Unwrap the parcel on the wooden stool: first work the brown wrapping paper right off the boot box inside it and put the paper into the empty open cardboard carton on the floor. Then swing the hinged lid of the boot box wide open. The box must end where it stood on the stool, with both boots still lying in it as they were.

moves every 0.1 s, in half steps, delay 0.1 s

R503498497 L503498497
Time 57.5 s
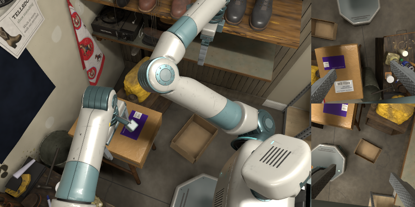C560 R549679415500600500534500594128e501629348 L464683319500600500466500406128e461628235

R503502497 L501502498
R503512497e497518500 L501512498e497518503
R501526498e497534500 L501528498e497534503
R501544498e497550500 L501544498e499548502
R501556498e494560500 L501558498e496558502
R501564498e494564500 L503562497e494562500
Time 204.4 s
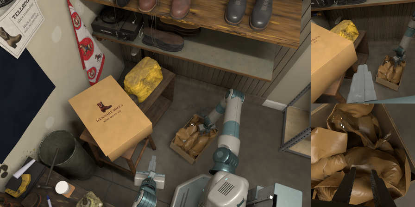C560 R595952433500600501598500518035e626803434 L493774329510558581599501488000e453756200

R494384498499502502500
R484384497499506504500e574430464
R471386496501512508500e571436461
R456386496502518513500e568448459
R446388495502522515500e563454459
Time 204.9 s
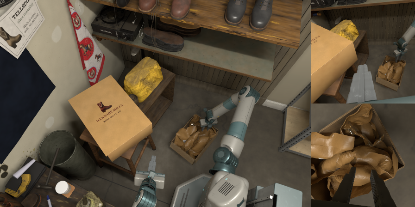C560 R591926432496600501599504512035e642788427 L493774329510558581599501488000e452755200

R437388496503524518500
R435388496503524518500
R433388494503526518500
R433390494503526518500
R439398494501524517500e536484471
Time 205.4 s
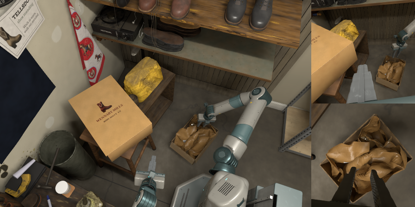C560 R578903431485599505599516495035e652781419 L493774329510558581599501488000e452756200

R445408497502522515500e530492475
R457430497502516513500
R472450499501510508500
R486472498500506506500
hold
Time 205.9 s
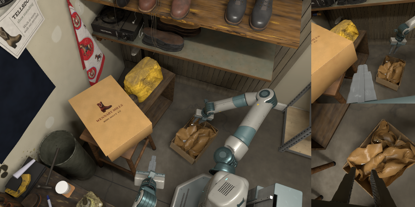C560 R570890431478597508596523484035e656779415 L493774329510558581599501488000e453756200

hold
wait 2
R500496500 L501496496
R500490500e499494502 L501492496e498494499
R500482500e499486502 L501482498e498484499
R501472498e499474502 L501472498e500474500
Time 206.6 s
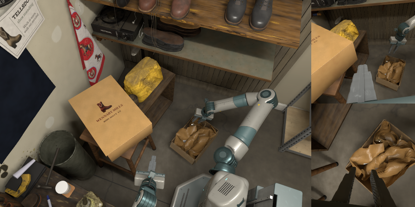C560 R569888431477597508596524483035e657778415 L493773329510558581599501488000e453755200

R501462498e499464502 L501462498e500464500
R501450498e500456500 L501452498e500456500
R501440498e501450498 L501442498e500450500
R500438497e501448498 L501438498e500448503
R500442497e500450500 L500442497e499450502
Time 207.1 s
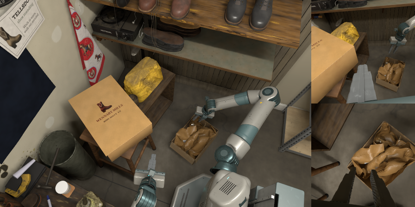C560 R569878431477597508596524483035e657769414 L493763329510558581599501488000e453745200

R501446498e499450502 L501446496e498450499
R500444500e499448502 L503444497e498448499
R500446500e497448503 L503446497e500448500
R500444500e499448502 L501444498e500448500
R501448498e499450502 L501448498e500450500
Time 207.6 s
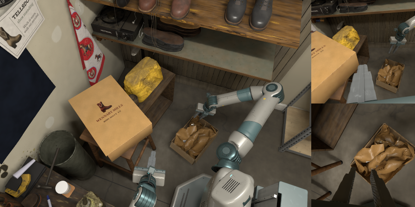C560 R569868431477597508596524483035e657758414 L493753329510558581599501488000e453735200

R501448498e499452502 L501448498e499452502
R501448498e499452502 L500450497e497452500
R501444498e499448502 L500446497e497448500
R501442498e499444502 L500442497e498444499
R500442497e497444503 L503442497e500444500
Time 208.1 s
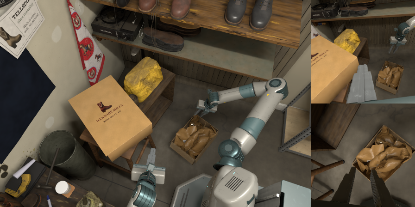C560 R569857431477597508596524484035e657747414 L493742329510558581599501488000e453724200

R500444497e497446503 L503444497e500448500
R498446499e497450503 L501448498e500450500
R501448498e499450502 L501448498e499452502
R501448498e499450502 L501448498e499452502
R501448498e499450502 L503448497e500452500
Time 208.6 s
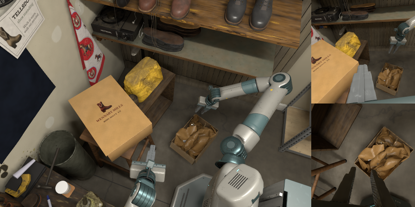C560 R569845431477597508596524484035e657736414 L493730329510558581599501488000e453713200

R501452498e499454502 L501452496e498454499
R501448498e499454502 L501450496e498452499
R501446498e499450502 L500448497e497450500
R500444500e497446503 L501444498e499446502
R501444498e497446503 L501444498e499446502
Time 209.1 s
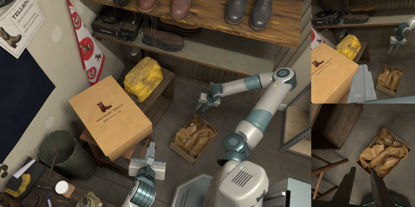C560 R569835431477597508596524484035e657726414 L493720329510558581599501488000e453703200

R501444498e497446503 L501444498e500446500
R500444497e499448502 L503444497e500448500
R500446497e499450502 L501448496e500452500
R501450498e499454502 L501450496e498454499
R501448498e499452502 L500450497e498452499
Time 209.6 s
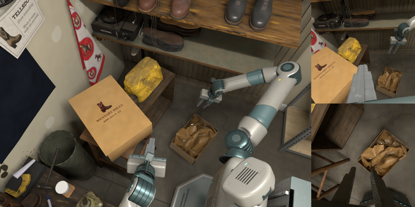C560 R569825431477597508596524484035e657715414 L493710329510558581599501488000e453692200

R501448498e499450502 L501448498e499450502
R501450498e497452503 L503452497e497452500
R501458498e495454506 L503458497e497454500
R500468497e495464506 L503468497e497464500
R500478497e495478506 L500480497e498478499
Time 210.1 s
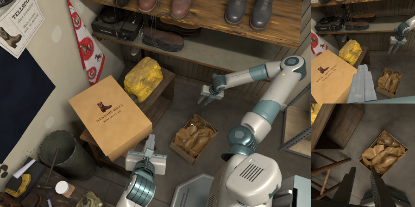C560 R569816431477597508596524484035e657705415 L493700329510558581599501488000e453682200

hold
hold
R501496498
L503496497
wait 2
L495504496
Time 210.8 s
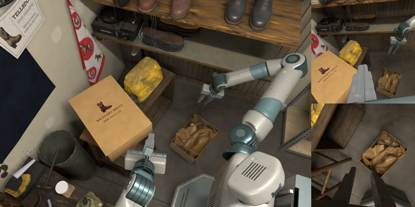C560 R569814431477597508596524484035e657704415 L493699329510558581599501488000e453681200

L487516497501498498500
L473536495501494496500
R498496499 L460554494502490494500
R493494496499502502500 L444576494501486493500e486552477
R483494495496504505493 L430594495502482491500e484564473
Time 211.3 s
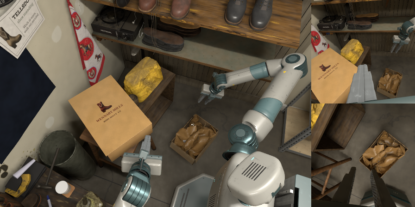C560 R569814431477597508596524483035e657704415 L487707329507557582600498492000e451687197

R461490493492510509500 L420606494501480490500e484572473
R441486491489514512493 L419610493501480490500e484578473
R414482489484520518500 L416612493501480490500e487580473
R396478486480524523492 L416614493501480490500
R386474485478526526500 L416614493501480490500
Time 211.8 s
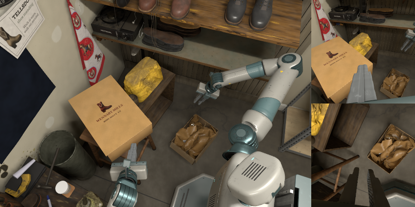C560 R556812430468595503590531471013e652708419 L470730328500556583599490506000e448703191

R381474484478528526495 L417614494502480491500
R380472485478528526500 L418612497501482493500
R380474482479528527495 L421610500501484493500
R384478481480524525500 L422608504500488494500
R388482479483522522500 L425606509501490496500
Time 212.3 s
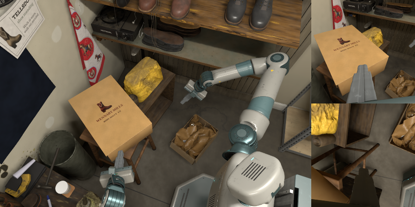C560 R531807426452588496576540449000e642715426 L453753328494556583597484518000e447720188

R395488474485518517500 L427604510501490496500
R400494471488514514500 L428604512
R406498468489512512500 L427604510500492497500
R409500468492512512500 L426604512501492498500
R410500466492510512500 L426604512501492498500
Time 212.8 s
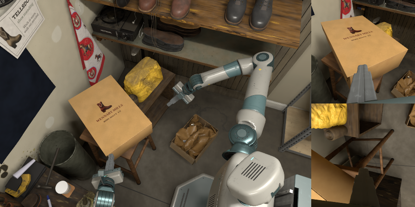C560 R508806421442581494565542436000e629722433 L436778332491556582595481524000e446733191

R410500466494510510500 L428604512500492497500
R411502468492510509500 L428602512500492497500
R413504469492510509500 L430604513500492497500
R420508470492508509500 L439598515501492498500
R429512472493508508500 L450594520501494498500
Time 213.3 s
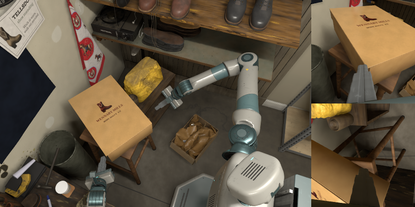C560 R492807415437578493559542431000e613728438 L423797335488556582594479528000e446743197

R440520477e434524511 L466582523
R449524482 L481576528
R457528486 L491570532500498500500
R464530487 L498564533
R470530489 L502556531
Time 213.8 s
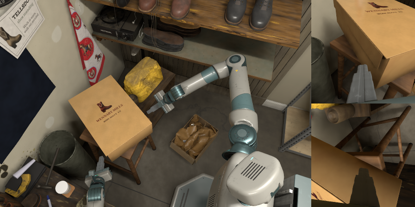C560 R480814411436576494556541428000e601733440 L418815342487556582593478529000e446751206

R475526489 L503546524e500520543
R481516491 L503532518e498504533
R487510494 L502522510e496494526
L503510505e497494519
Le497494513
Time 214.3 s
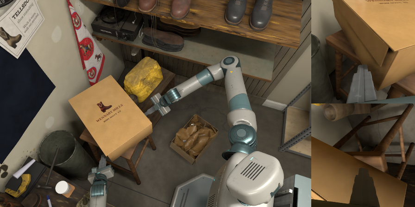C560 R477817410436576494556541428000e596736440 L418821345487556582593478529000e446753212

R501498498502500501500
L501498498
hold
hold
R494498492 L509500502
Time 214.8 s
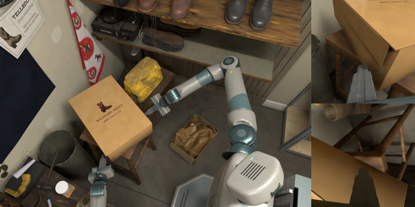C560 R477817410435576494556542429000e596736440 L418821345487556582593479529000e446753213

R489498488499500502500 L514500505
R485498484 L519502509
R485498484 L518500510500498500500
R486496485500500500500 L518498510
R486496488 L518498510
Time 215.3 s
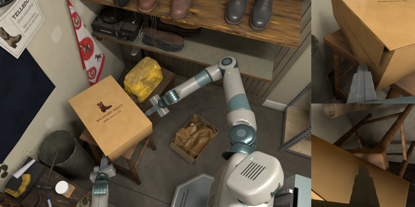C560 R475817408435576494556542428000e594737440 L420822346486556582593479531000e447756212

L518498510
R488496487
hold
hold
L518498510
hold
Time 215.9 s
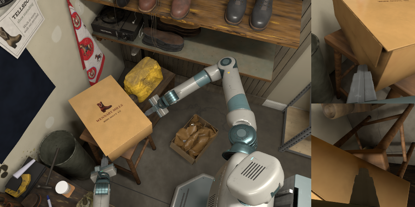C560 R475818409436577495556542428000e593738440 L420822346484556581593479532000e448758212

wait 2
R489490485 L518494510
R488486484 L519490512
R486482485 L519486512
R488480484 L519482512
R489480485 L522480511
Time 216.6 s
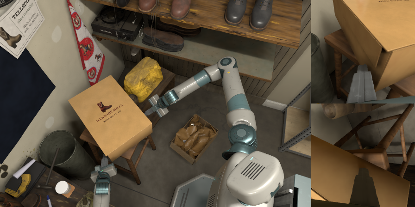C560 R474817409436577495556542428000e593737440 L420821346484557581592480532000e448758212

R490484484497494503500 L525478508
R493488486497492503500 L534480503
R495492488498488506500 L543484500
R499494489498484506500 L554486496
R501494490497482503500 L561486495
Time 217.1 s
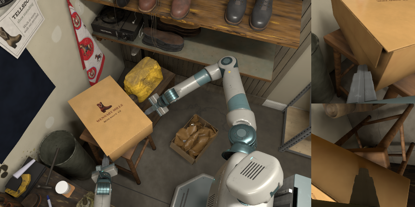C560 R475815409436577493558542430000e595736440 L423820345484558580592480533000e449760209

R502494491497478503500 L569486491
R502492494497478503500 L573486490
R502494494497476503500 L577486488
R502494494497474503500 L579486489
R501494493497474503500 L577484491
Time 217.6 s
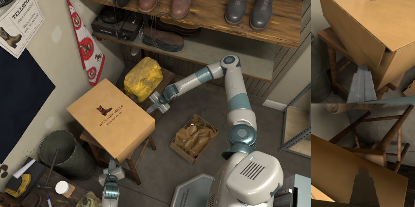C560 R477815411438577484567541438000e597734440 L434821341484558580592480533000e452766203

R501494493499474504500e492492501 L579484492e521536479
R501494493497474503500 L578484494
R498494493497474503500 L579484495
R497494492497474503500 L576484498
R496494489497476503500 L574484498
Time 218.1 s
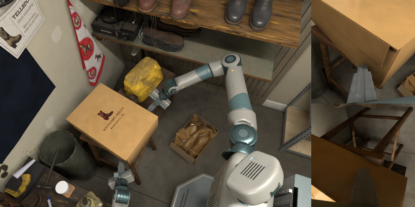C560 R479815413442577474577541451000e597732440 L447821337484558580592480533000e457773198

R495494488497476503500 L569484500
R496496486497478503500 L564484503
R495496485497480503500 L555484503
R493496483497482503500 L549484505
R495496482496486502500 L540486509
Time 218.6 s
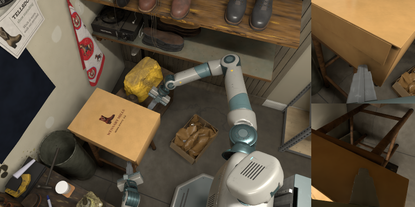C560 R479815414446577466583542463000e596733440 L459821335485558580592480532000e460778196

R495500482496490502500 L532488509
R496506480 L525492511
R494508479 L519496512
R494510479 L514496512
R494508479 L514498512
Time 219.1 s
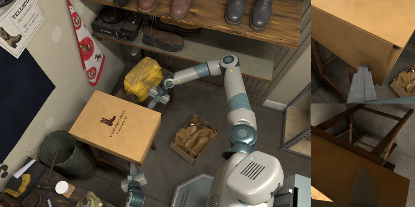C560 R479816414447576464584542465000e595734440 L461821335485558580592480532000e461780196

hold
hold
L512500511
hold
R494498479
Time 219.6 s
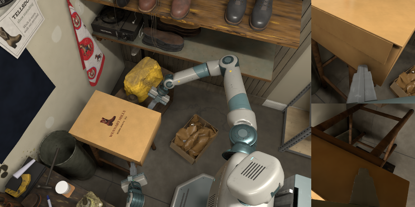C560 R479817414447576464584542465000e594734440 L461821335485557581592479532000e462781195

hold
R496498483 L511498509
R499498489 L506498502
R504496495 L503498497
R506496502 L498496493e498494493
